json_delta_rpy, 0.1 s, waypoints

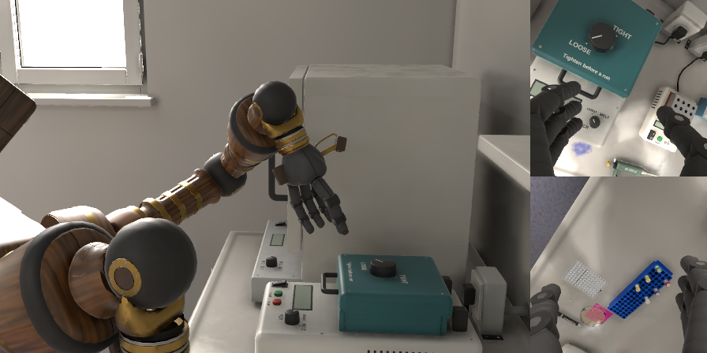R 676 35 224, 0 0 -100, 0 100 0, 126, tips 0 -75 145, 23 74 147, 0 74 147, -23 74 147. L 370 558 308, 31 28 -91, 91 -37 20, 83, tips 0 52 145, 23 -49 146, 0 -49 146, -23 -49 146. Camera 1117 -203 653, -75 62 -24, 64 77 0

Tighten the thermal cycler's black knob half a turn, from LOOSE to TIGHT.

{"right": {"position": {"x": -0.6, "y": 0.4, "z": 0.5}, "rotation": {"roll": 0.0, "pitch": -0.1, "yaw": 0.0}}, "left": {"position": {"x": 4.8, "y": 20.3, "z": -5.5}, "rotation": {"roll": -2.8, "pitch": -0.7, "yaw": 8.6}, "grip": 0.60, "thumb": {"thumb_x": 0.0, "thumb_y": -3.0, "thumb_z": 0.0}, "index": {"index_x": 0.0, "index_y": 5.0, "index_z": 0.0}, "middle": {"middle_x": 0.0, "middle_y": 5.0, "middle_z": 0.0}, "ring": {"ring_x": 0.0, "ring_y": 5.0, "ring_z": 0.0}}}
